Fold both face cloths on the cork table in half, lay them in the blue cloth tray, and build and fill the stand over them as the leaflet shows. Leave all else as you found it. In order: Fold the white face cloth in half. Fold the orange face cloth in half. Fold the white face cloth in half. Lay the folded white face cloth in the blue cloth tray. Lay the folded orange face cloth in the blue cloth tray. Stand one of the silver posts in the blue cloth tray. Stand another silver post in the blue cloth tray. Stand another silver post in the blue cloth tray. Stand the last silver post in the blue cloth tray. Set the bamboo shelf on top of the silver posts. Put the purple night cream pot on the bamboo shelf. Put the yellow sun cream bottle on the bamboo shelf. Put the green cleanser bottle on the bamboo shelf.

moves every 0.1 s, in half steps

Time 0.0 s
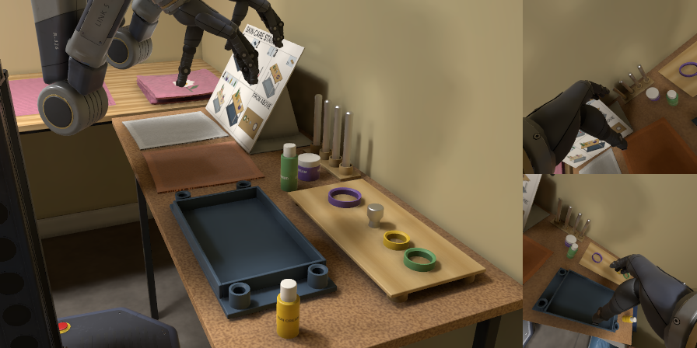C525 R481556473500600500596500528096t515488623i521606624m504606625r487607622l472604602e417568475 L496556551500600500404500472096t515512623i521394624m504394625r487393622l472396602e421560566

R498498501 L498498501
B497503501
B489510504
B479520509
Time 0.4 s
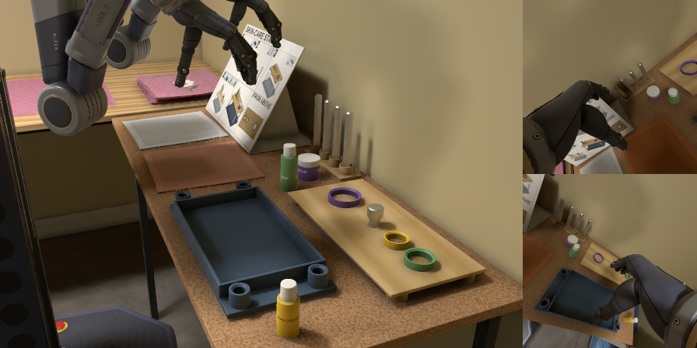C525 R479556475499600500596501528096t515488623i521606624m504606625r487607622l472604602e416568477 L494557553499600500404499472096t515512623i521394624m504394625r487393622l472396602e419560567

R487496506 L487496506 B469530513
B462537515
B457540517
B457540518
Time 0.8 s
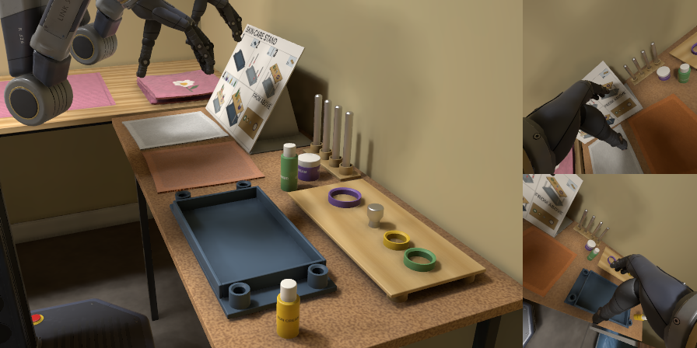C525 R458556491500600500594500533096t515488623i521606624m504606625r487607622l472604602e397568488 L469556571500600500406500467096t515512623i521394624m504394625r487393622l472396602e397560579

B459538517
B464534515
B471527512
B481518508
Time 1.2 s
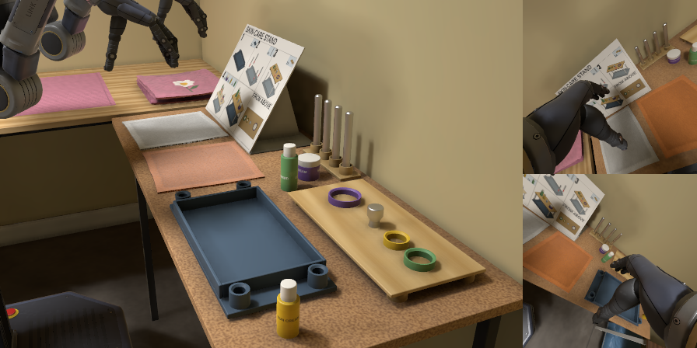C525 R443556502500600500593500537096t515488623i521606624m504606625r487607622l472604602e380568498 L451556582500600500407500463096t515512623i521394624m504394625r487393622l472396602e375560589

B491509503
hold
hold
hold
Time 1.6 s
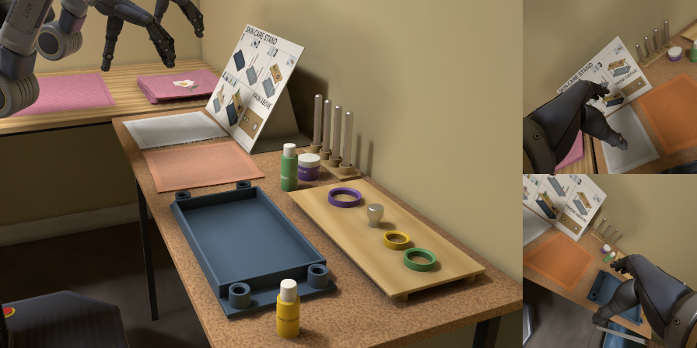C525 R441556504500600500593500537096t515488623i521606624m504606625r487607622l472604602e377568500 L449556583500600500407500463096t515512623i521394624m504394625r487393622l472396602e372560590

R496498500
hold
hold
hold
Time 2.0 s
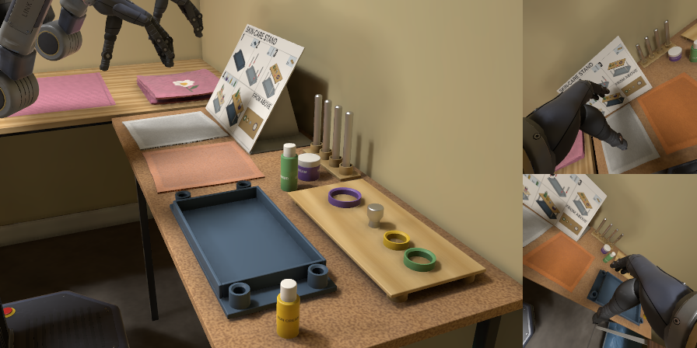C525 R440556504500600500593500537096t515488623i521606624m504606625r487607622l472604602e377568500 L448556584500600500407500463096t515512623i521394624m504394625r487393622l472396602e372560590

hold
L500500500
L499506505500502500500
R496498500 L498522520499506503500
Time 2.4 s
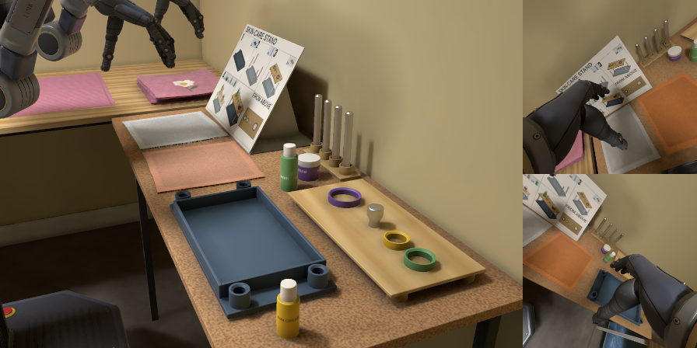C525 R441556504500600500593500537096t515488623i521606624m504606625r487607622l472604602e377568500 L448557584499600500407499464096t515512623i521394624m504394625r487393622l472396602e371560591

L498548543498514508500
L497578568496520509500e454520514
L491600592495522508500e437524513
L478612610495520503500e427524514
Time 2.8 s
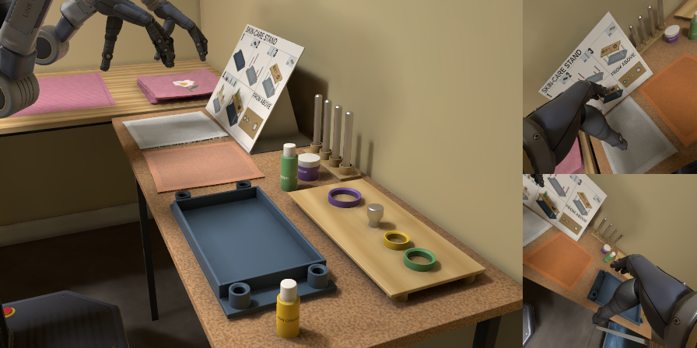C525 R441556504500600500593500537096t515488623i521606624m504606625r487607622l472604602e377568500 L447576600493600498403492478096t515512623i521394624m504394625r487393622l472396602e363564594

L463614623495516496500e420522511
L445608629498508492500e418516503
L433596628503502489500e423510498
L429580614504496488500
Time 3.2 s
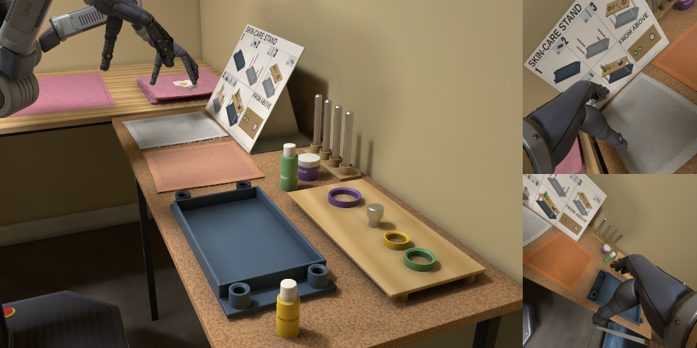C525 R440556504500600500593500537096t515488623i521606624m504606625r487607622l472604602e377568500 L436598628498600497401498483096t515512623i521394624m504394625r487393622l472396602e346568595

L438558590506494491500
L456536558506494494500
L477516528505498497500
hold
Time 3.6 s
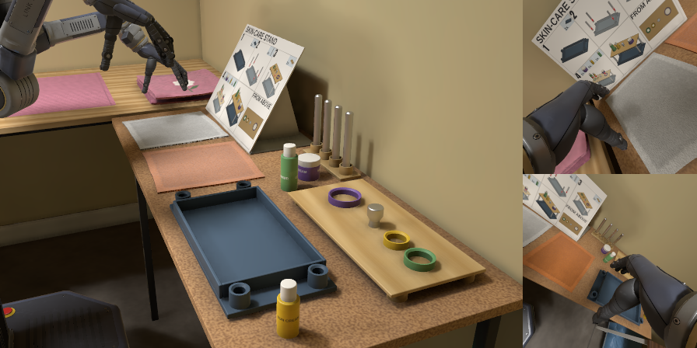C525 R440556504500600500593500537096t515488623i521606624m504606625r487607622l472604602e377568500 L428605639502600500402502480096t515512623i521394624m504394625r487393622l472396602e338568593

hold
hold
hold
hold
L496498498
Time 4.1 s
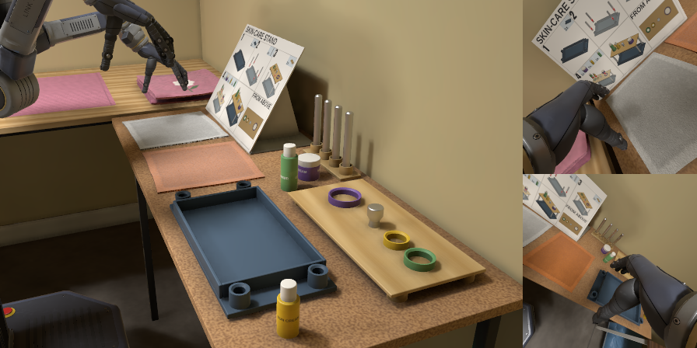C525 R441556504500600500593500537096t515488623i521606624m504606625r487607622l472604602e377568500 L428605639502600501402502480096t515512623i521394624m504394625r487393622l472396602e338568593

hold
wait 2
R500500500
R508504509503500501500
R522510524505500501500
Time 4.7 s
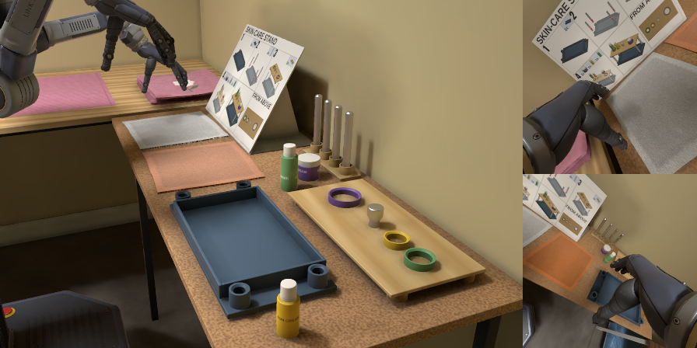C525 R441556505500600501593500537096t515488623i521606624m504606625r487607622l472604602e377568500 L428605638502600501402502480096t515512623i521394624m504394625r487393622l472396602e338568593

R536518539508500505500
R548526560509500506500
R555534582509498506500
R555542602509498506500
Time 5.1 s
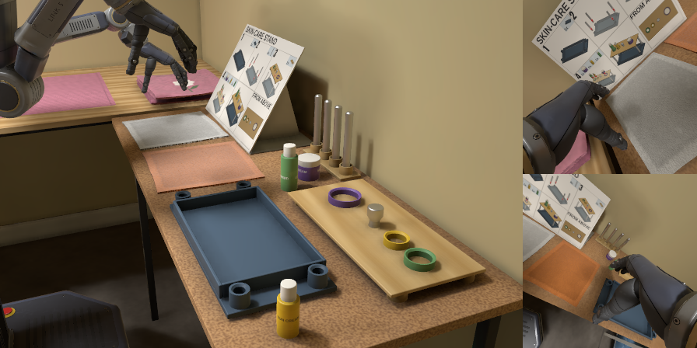C525 R451562518495600506593503538096t515488623i521606624m504606625r487607622l472604602e381568500 L428605638502600501402502480096t515512623i521394624m504394625r487393622l472396602e338568593

R551552621508496505500e523498495
R541560639505494504500e527498495 L497498499
R526568650501494502500e529496501
R507574657497492499500e529496506
